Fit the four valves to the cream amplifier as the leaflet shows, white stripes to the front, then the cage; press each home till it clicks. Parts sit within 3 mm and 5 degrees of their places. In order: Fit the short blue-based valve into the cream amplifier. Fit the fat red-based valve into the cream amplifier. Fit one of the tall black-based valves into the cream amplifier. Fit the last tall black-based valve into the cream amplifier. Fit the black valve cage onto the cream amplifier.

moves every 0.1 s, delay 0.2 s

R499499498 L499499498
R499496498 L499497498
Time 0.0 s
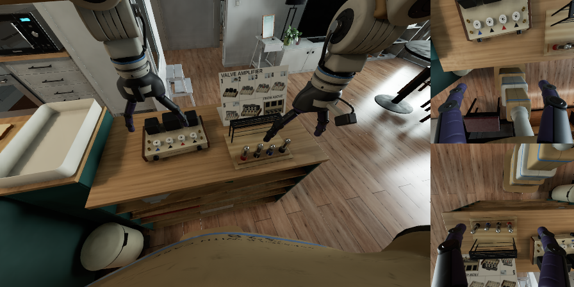C552 R552574314500600500401500486126t500426646i500574647e601499294 L459571321500600500599500514126t500575646i500426647e421497283 E492552

R499490498e498492501 L499491498e501494501
R499483499e498484501 L499483498e501486502
R499476499e498478501 L499476498e501480501
R499471498e498476500 L499471498e503477499
R499471498e498476500 L499472498e504477499
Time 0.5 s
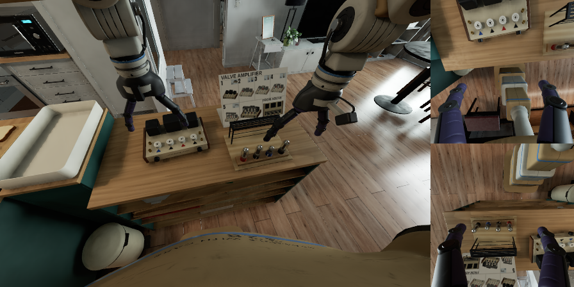C552 R552574314500600500401500486126t500426646i500574647e601500294 L459571321500600500599500513126t500575646i500426647e421498283 E492552

R499476498e498478501 L499476498e503479500
R499479499e498480502 L499479499e502480501
R499478499e498479502 L499479499e501479501
R499477498e498478501 L499478498e501479501
R499476498e498477501 L499476498e501478501
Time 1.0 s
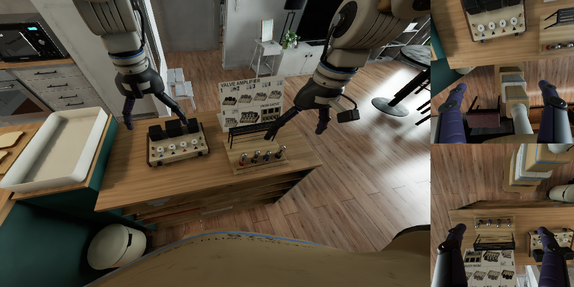C552 R552573314500600500401500486126t500426646i500574647e601499293 L459569321500600500599500514126t500575646i500426647e421497283 E492552

R499478498e498479502 L499478498e501480501
R499482498e499481503 L499482498e500482503
R499490498e499489503 L499491498e500490503
hold
hold
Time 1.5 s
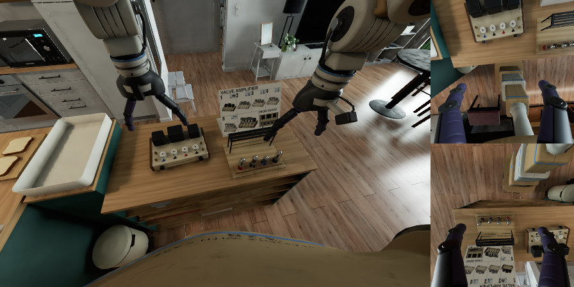C552 R552574314500600500401500487126t500426646i500574647e601500294 L459571321500600500599500514126t500575646i500426647e421498283 E492552

hold
hold
hold
B501497497
B504489491
B507478483
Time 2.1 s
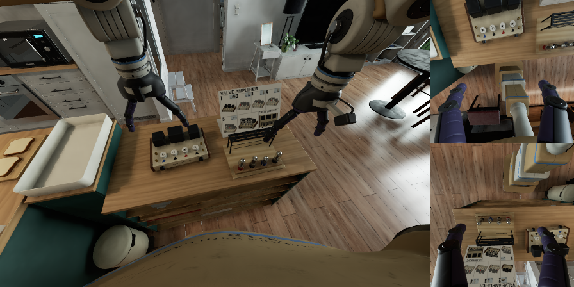C552 R552574314500600500401500486126t500426646i500574647e601499294 L459571321500600500599500514126t500575646i500426647e421497283 E492552

B510467474
B513458466
B516449459
B518443455
B519436450
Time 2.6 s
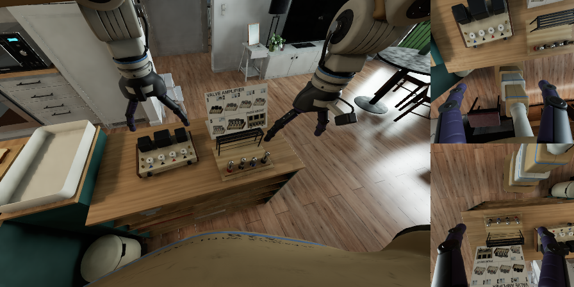C552 R553574315500600500401500486126t500426646i500574647e603499294 L460572322500600500599500514126t500575646i500426647e424498284 E492552

B519434447
B520432445
B520433446
B520434447
B518438451
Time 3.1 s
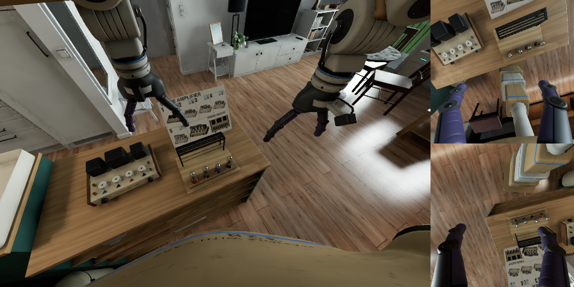C552 R552574314500600500401500487126t500426646i500574647e601499293 L459571321500600500599500513126t500575646i500426647e421497283 E492552

B517445456
B514453463
B512462470
B509472477
B506483486
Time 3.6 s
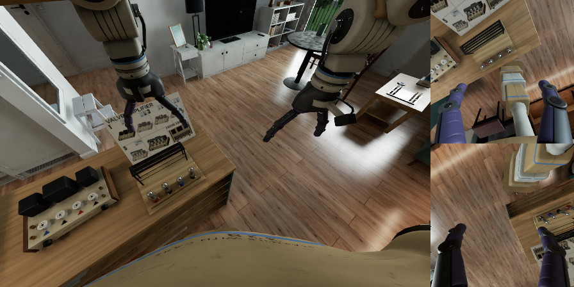C552 R551574314500600500401500486126t500426646i500574647e599499293 L458571321500600500599501514126t500575646i500426647e419497282 E492552

hold
hold
hold
R500499499
hold
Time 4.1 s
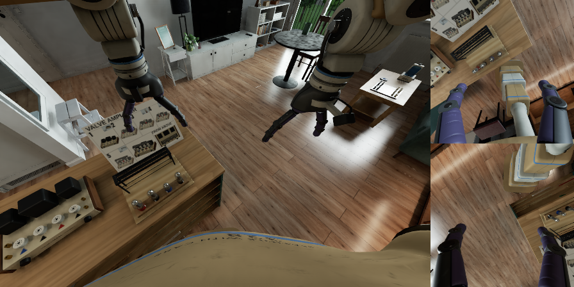C552 R551574314500600500401500486126t500426646i500574647e599499294 L458571321500600500599500514126t500575646i500426647e419497283 E492552

hold
hold
hold
hold
hold
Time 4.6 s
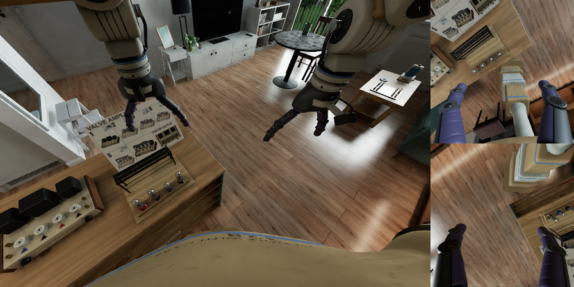C552 R552574314500600500401500487126t500426646i500574647e600499294 L459571321500600500599500514126t500575646i500426647e421497283 E492552

hold
E512498
E538494
E572488
E601483
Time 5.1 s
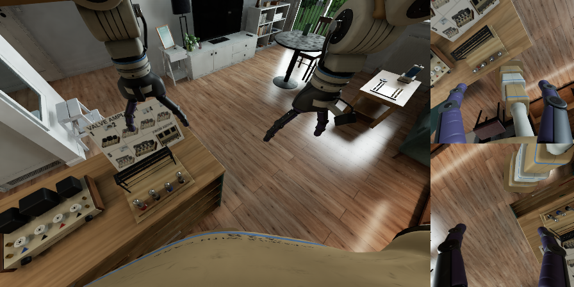C552 R553574314500600500401500487126t500426646i500574647e601499293 L460571321500600500599500513126t500575646i500426647e421497284 E492552

E615480
E608481
E583486
hold
hold
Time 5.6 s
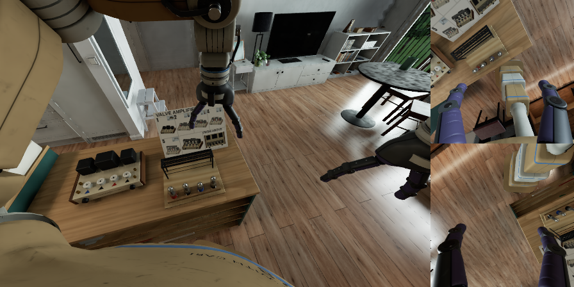C547 R584576280500600500405500533126t500426646i500574647e618501240 L504573328500600500595500467126t500575646i500426647e453499311 E519547

hold
hold
hold
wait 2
L496509500501490499500t500489500i500511500e497503504
L493520501501479499500t500488500i500512500e493506508
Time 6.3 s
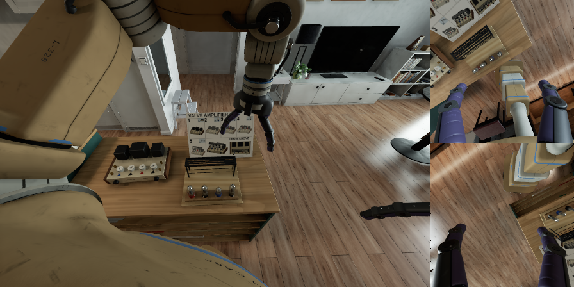C546 R591576264500600500412500548126t500426646i500574647e618501219 L521574325500600500588500452126t500575646i500426647e468500318 E529546

L490529502501470498500t500489500i500511500e490507510
L489533503501465497500t500493500i500510500e489507510
L488536502500461497500t500494500i500511500e490512512
L488536502500460497500t500495500i500511500
L489537502500460496500t500494500i500511500
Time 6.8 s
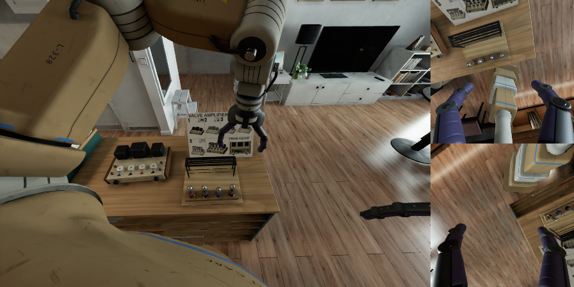C546 R591577264500600500412500548126t500426646i500574647e618501219 L518585327502600502599499488104t500560646i500440647e464502321 E529546

L489536502500462496500t500493500i500510500
L489536502500462496500t500492500i500504500
L489536503500461496500t500492500i500504500
L489536502500461496500t500493500
L489535502499462496500t500499500i500510499
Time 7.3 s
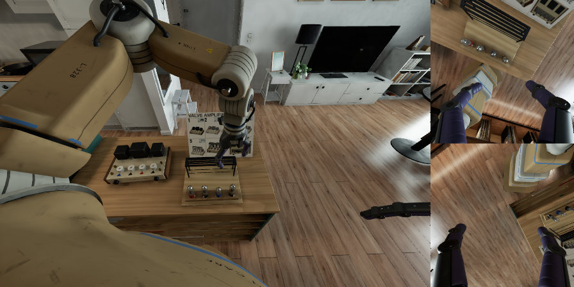C546 R591576264500600500412500548126t500426646i500574647e618501219 L513604328505600504584493554078t500550647i500456647e459514329 E529546

L489537502499461496500t500500499i500501500e492529509
L489537503498460495500t500498500i500499500e492531507
L489536503498461495500t500497500e491533506
L490535503498462495500e490535505
L489536502498462495500e490533503
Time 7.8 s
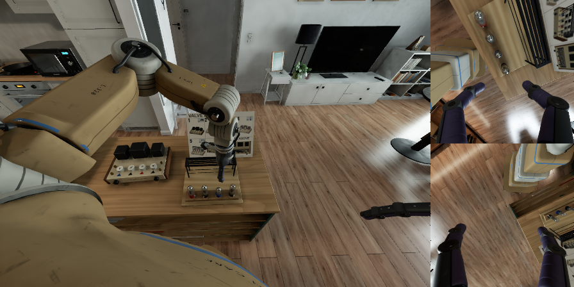C546 R591576264500600500412500548126t500426646i500574647e618501219 L508623330508599507529491595068t500545646i500460647e455530334 E529546

L489537502498462494500
L490534502498464494500
L491530502498468495500
L493526501498476496500
L495520500499484497500
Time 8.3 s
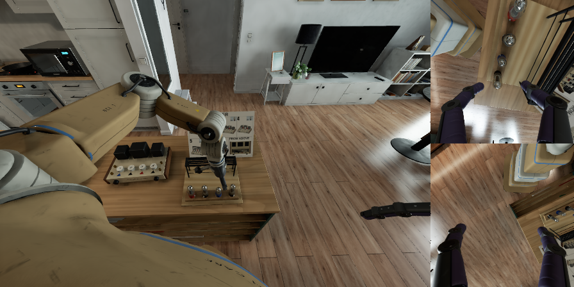C546 R591576264500600500412500548126t500426646i500574647e618501219 L504642332512599509462496592067t500542646i500459647e450547336 E529546

L497511499
L499503499500498499500
hold
L499498499500500500500
hold
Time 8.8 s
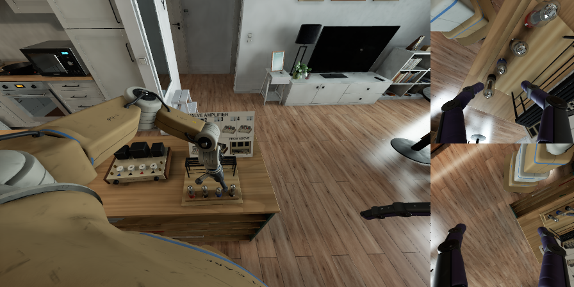C546 R591576264500600500412500548126t500426646i500574647e618501219 L502652332514599510440500580067t500542646i500459647e447554335 E529546

L499500499t500494500i500506500
L500510500t500488500i500512500
L500521502t500488500i500512500
L500529502t500488500i500512500
L499531500t500487500i500512500
L499528499t500491500
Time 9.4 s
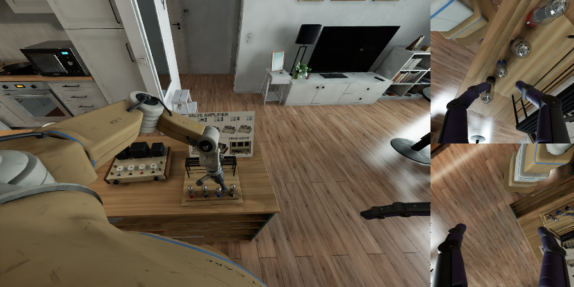C546 R591576264500600500412500548126t500426646i500574647e618501219 L502658333513599510440500580045t500531646i500469647e448557334 E529546

L499523499t500495498i500508498
L499517499t500497500i500505500
L498512499t500494499i500507498
L499506499t500492498i500511497
Lt500491497i500513496
